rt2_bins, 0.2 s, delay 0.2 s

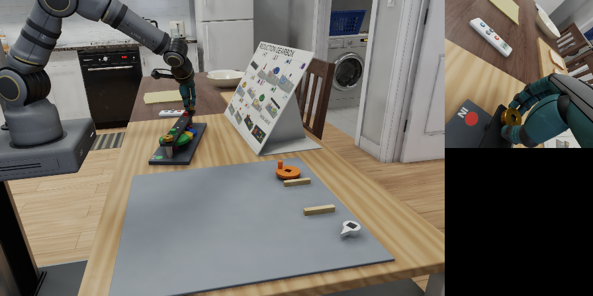R 506 117 78, -1 0 -100, 40 91 0, 20, tips 12 22 104, 20 55 105, 5 55 105. Base. Camera 443 -945 363, 15 91 -39, 98 -18 -4

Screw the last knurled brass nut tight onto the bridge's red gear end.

0 128 128 128 129 128 84 237 128 128 128 128 128 128 128 128 128 128 128 128
